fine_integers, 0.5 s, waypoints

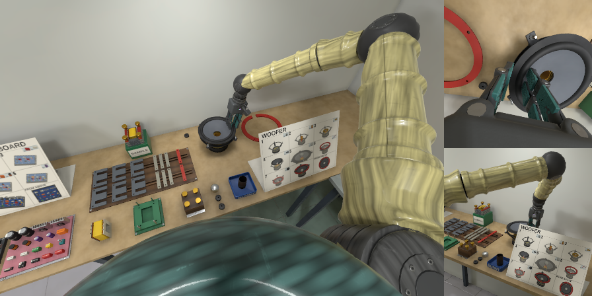R 783 -313 137, 0 17 -99, -2 99 17, 28. Base. Head -19 52. Camera 121 -26 847, 58 -20 -79, -33 -94 0
78273,-31342,13721,-307,31262,2661,2829,0,0,0,-3342,9076

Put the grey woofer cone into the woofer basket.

78136,-31498,13101,-318,31338,2697,2504,30,0,-1,-3340,9075
